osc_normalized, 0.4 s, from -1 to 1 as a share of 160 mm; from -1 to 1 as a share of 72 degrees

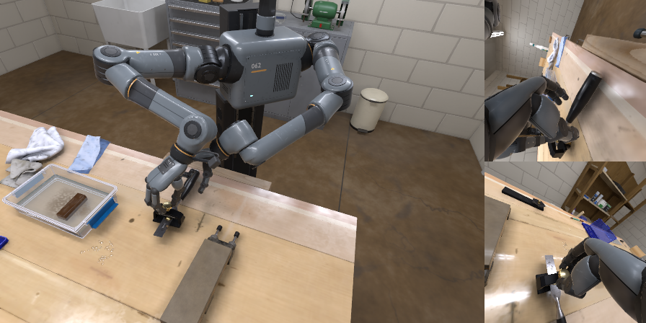R 433 -469 983, 5 -5 -100, 18 -98 6, 16, tips 16 29 123, 25 62 125, 6 61 124, -14 43 56. L 356 -387 955, 31 -45 -84, 72 69 -10, 61, tips 17 -8 123, 27 -85 125, 6 -85 125, -13 -40 67. Camera 929 -513 1570, -66 34 -67, 42 91 5

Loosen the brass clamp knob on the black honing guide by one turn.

[0.000, 0.000, 0.000, 0.000, 0.000, 0.000, 0.98, 0.000, 0.000, 0.000, 0.000, 0.000, 0.000, 0.000, 0.000, 0.000, 0.000, 0.000, 0.000, 0.023, -0.105, -0.121, 0.001, 0.002, 0.078, 0.33, 0.000, -0.088, 0.000, -0.008, 0.099, 0.000, 0.000, 0.101, 0.000, 0.000, 0.000, 0.000]
